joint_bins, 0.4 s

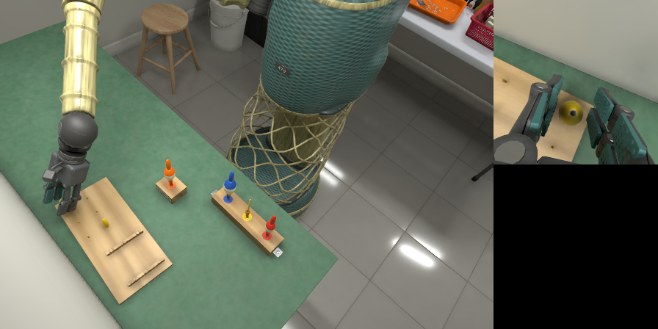R joints 105 32 60 88 -105 -49 60, 959 -140 865, 53 5 -85, 9 -100 0, 43. Torso joints 571. Base. Camera 1005 439 1735, -48 -30 -82, -67 73 13

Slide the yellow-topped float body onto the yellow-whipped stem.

126 127 126 127 126 130 129 98 128 128 128 128
